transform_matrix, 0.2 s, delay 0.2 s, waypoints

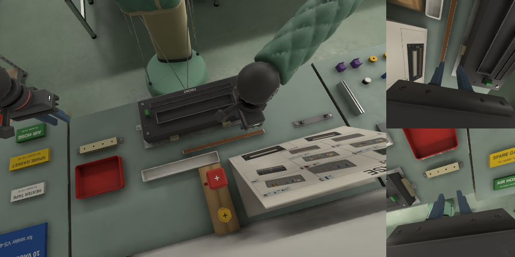R 750 -201 176, 0 0 -100, 19 -98 -1, 30. L 751 348 104, 0 0 -100, -97 -25 0, 30. Camera 976 239 665, -34 -7 -94, 2 100 -8
right matrix: 0.981 0.192 -0.003 0.750 0.192 -0.981 0.005 -0.201 -0.002 -0.005 -1.000 0.176; gripper: 0.030
left matrix: 0.246 -0.969 -0.002 0.751 -0.969 -0.246 -0.001 0.348 0.001 0.002 -1.000 0.104; gripper: 0.030

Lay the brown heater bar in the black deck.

right matrix: 0.980 0.199 -0.001 0.750 0.199 -0.980 0.005 -0.202 0.000 -0.005 -1.000 0.177
left matrix: 0.245 -0.970 0.001 0.755 -0.970 -0.245 -0.003 0.343 0.003 -0.001 -1.000 0.100
